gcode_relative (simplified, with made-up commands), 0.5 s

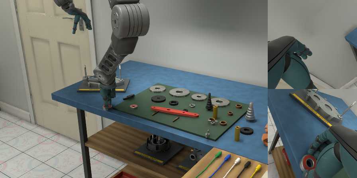R 68 -125 819, -1 -1 -100, 59 81 -1, 33, tips 15 22 124, 24 70 125, 6 70 125, -10 41 62. L 299 491 1012, 1 0 -100, -99 -17 -1, 96, tips 15 12 123, 21 -106 124, 4 -106 125, -13 -107 122. Base. Camera -648 -1366 1473, 53 76 -38, 81 -59 -5

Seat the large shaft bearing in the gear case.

T1 G91 G1 X18.9 Y28.8 Z65.6 A0.0 B0.0 C-1.4 S10.8
T1 M100 (thumb) 0.3 5.1 -1.2
T1 M100 (index) -0.3 -3.6 -0.2
T1 M100 (middle) 0.0 -3.0 -0.6
T1 M100 (ring) 0.0 1.0 -4.2
